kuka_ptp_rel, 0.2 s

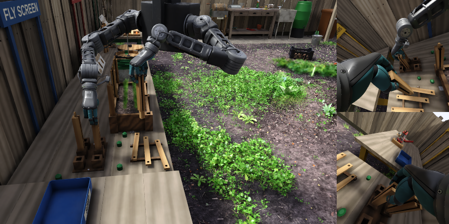R joints 71 13 -83 61 65 -46 11, 671 29 928, 1 0 -100, 76 65 1, 30, tips 15 24 124, 23 69 125, 6 67 125, -10 40 66. L joints 57 53 -52 127 55 -82 41, 487 149 1095, 0 0 -100, -93 38 0, 22, tips 14 -26 124, 23 -63 126, 5 -64 125, -11 -43 55. Torso joints 405. Base. Camera 1301 805 1481, -75 -46 -47, -53 85 2

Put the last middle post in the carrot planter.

R: PTP_REL {A1 -0.06, A2 0.00, A3 -0.01, A4 0.02, A5 -0.06, A6 0.04, A7 0.05}
R: GRIP(22.4)
R: SET_thumb({thumb_x 0.1, thumb_y 2.2, thumb_z 0.0})
R: SET_index({index_x 0.0, index_y -2.3, index_z 0.0})
R: SET_middle({middle_x -0.1, middle_y -2.9, middle_z 0.0})
L: PTP_REL {A1 -0.80, A2 0.89, A3 0.29, A4 1.73, A5 3.98, A6 2.49, A7 -6.20}
L: GRIP(7.3)
